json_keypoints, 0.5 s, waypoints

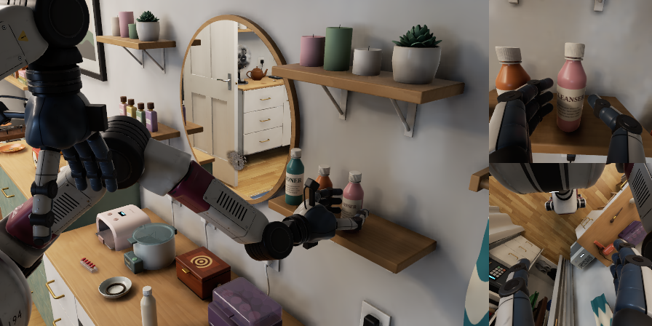R 316 47 235, 0 0 -100, 0 100 0, 126, tips 0 -75 145, 23 74 147, 0 74 147, -23 74 147. L 728 444 58, 71 71 0, 71 -71 0, 54, tips 0 37 145, 23 -35 146, 0 -35 147, -23 -35 147. Camera 596 -452 487, -10 93 -35, 99 11 0
{"right": {"points": [315.5, 47.0, 355.1, 315.5, -25.9, 235.1, 315.6, 120.2, 235.2], "thumb": [0.0, -75.3, 145.1], "index": [23.0, 73.6, 146.7], "middle": [0.0, 73.6, 146.7], "ring": [-23.0, 73.6, 146.7]}, "left": {"points": [642.9, 359.2, 58.5, 754.1, 417.6, 58.2, 701.8, 470.2, 58.4], "thumb": [0.0, 36.7, 144.6], "index": [23.0, -34.9, 146.4], "middle": [0.0, -35.2, 146.8], "ring": [-23.0, -35.3, 146.7]}}

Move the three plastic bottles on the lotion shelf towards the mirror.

{"right": {"points": [315.3, 46.7, 355.3, 315.3, -26.3, 235.2, 315.4, 119.8, 235.3]}, "left": {"points": [585.6, 303.5, 66.1, 697.5, 360.9, 65.8, 644.7, 414.5, 66.0], "thumb": [0.0, 37.1, 144.6], "middle": [0.0, -35.9, 146.8], "ring": [-23.0, -36.0, 146.8]}}
